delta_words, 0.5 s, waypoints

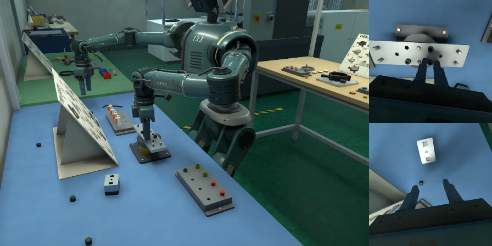R -478 450 1357, 0 100 -1, 9 1 100, 58. L -132 472 924, 0 100 0, 26 0 -97, 17. Base. Camera 556, 0 42 91, 100 -1 0

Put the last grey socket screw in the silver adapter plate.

R right 0 tipaway 0 L right 9 up 20 near 8 ccw 8 open 9 B500500500
